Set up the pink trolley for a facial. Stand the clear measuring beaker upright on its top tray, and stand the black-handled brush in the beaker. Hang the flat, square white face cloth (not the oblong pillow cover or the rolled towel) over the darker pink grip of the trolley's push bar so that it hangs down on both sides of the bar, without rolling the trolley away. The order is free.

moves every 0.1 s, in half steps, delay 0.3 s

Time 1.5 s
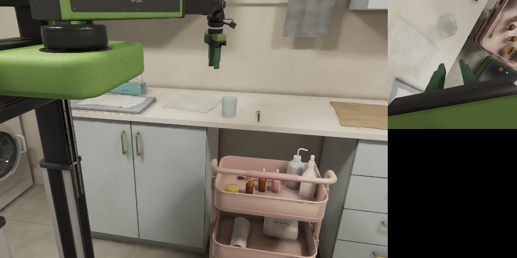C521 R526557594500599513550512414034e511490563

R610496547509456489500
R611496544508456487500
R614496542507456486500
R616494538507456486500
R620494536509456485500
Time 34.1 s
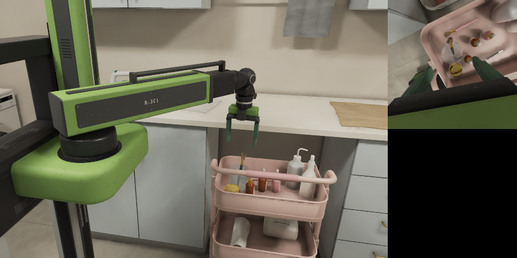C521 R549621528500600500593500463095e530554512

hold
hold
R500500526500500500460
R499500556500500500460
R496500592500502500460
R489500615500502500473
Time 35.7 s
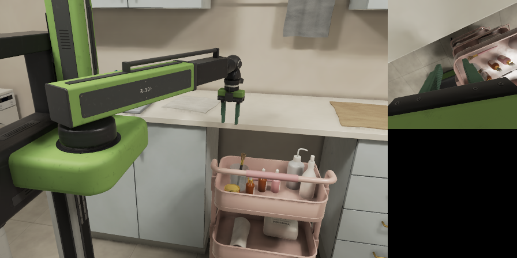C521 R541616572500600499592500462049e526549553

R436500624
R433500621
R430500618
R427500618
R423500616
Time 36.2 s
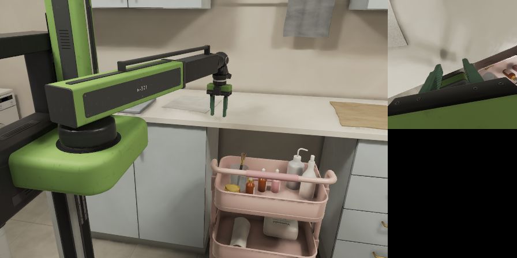C521 R530616597500600499592499460049e517549576

R421500609503502501500
R432500590
R448500566
R469500540
hold
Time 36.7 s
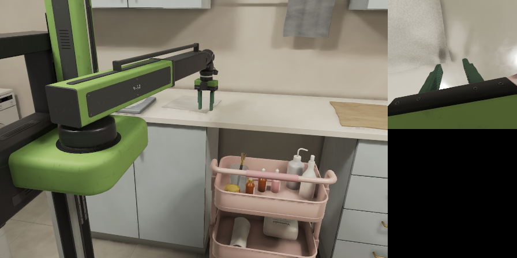C521 R515616621500600499592500460049e505549599

hold
hold
hold
hold
hold
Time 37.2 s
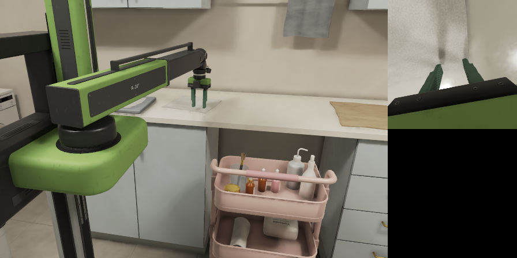C521 R509616629500600500591500459049e500549606

R500502500
R500504500
R500506500
R500506500
R500508500
R500510500
R500510500
R500512500
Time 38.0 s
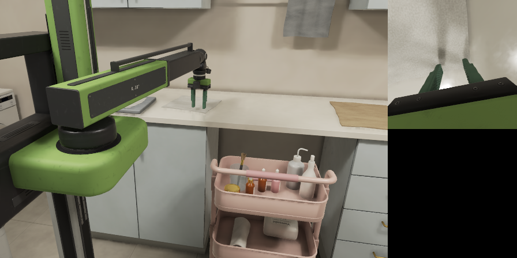C521 R508617629500600500591500459049e500550606

R500512500
R502514499
R502514499
R502512499
R500512500
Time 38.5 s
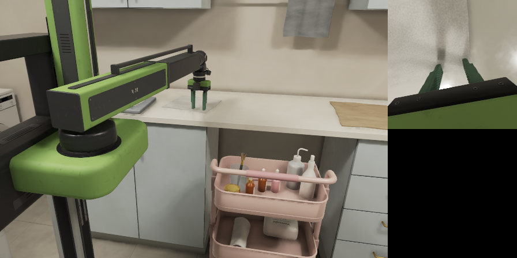C521 R508619629500600500591500459049e500552606

R500512500
R500498500e500498500
hold
hold
hold
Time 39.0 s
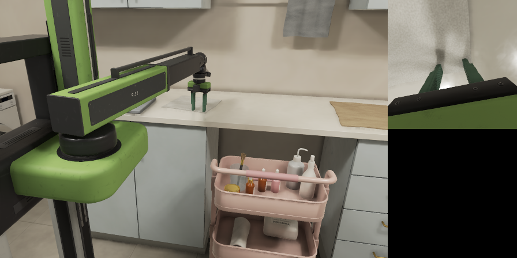C521 R508621629500600500591500459049e500554606

hold
R500500500500500500490
R500500500500500500490
R500500500500500500490
R500500500500500500490
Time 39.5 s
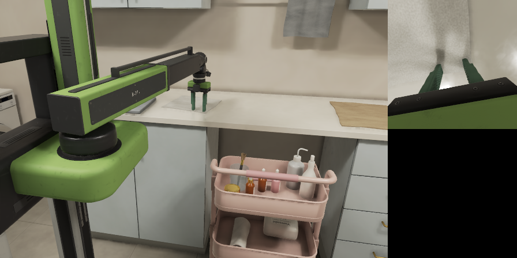C521 R508620629500600500591500459049e500553606

R500500500500500500490
R500500500500500500490
R500500500500500500490
R500500500500500500490
R500500500500500500493
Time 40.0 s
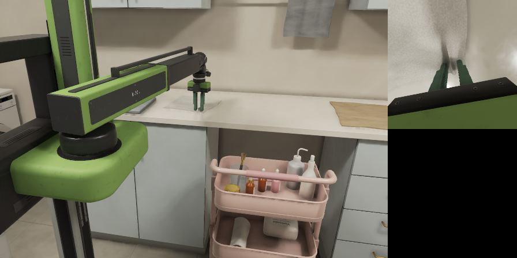C521 R508620629500600500591500459023e499553606

R500500500500500500495
hold
hold
hold
R503500501498500501490
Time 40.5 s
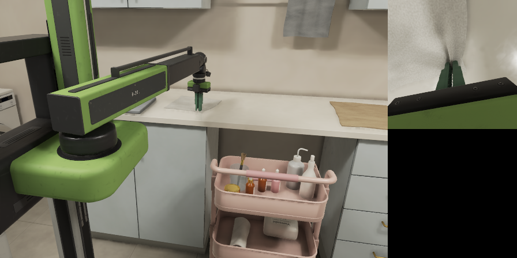C521 R508620629500600500591500459005e499553606

hold
hold
hold
R500500500
hold
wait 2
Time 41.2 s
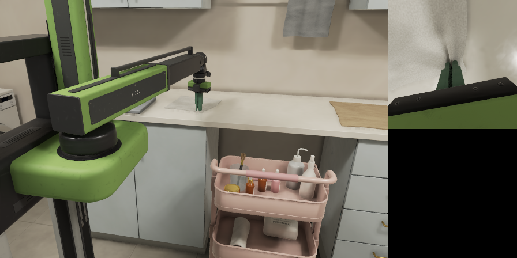C521 R508620629500600500591500459004e500553606

R500494500
R500484500e501484497
R500472500e501472497
R500460500e501462497
R502450499e501452497
R502440499e501446497
R502430499e501442497
R500426500e501440497
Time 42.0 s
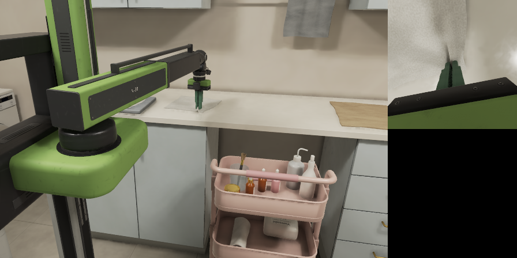C521 R508617629500600500591500459004e500550606

R500424500e499440498
R500426500e499440498
R500428500e499440498
R500424500e501440497
R500424500e501440497
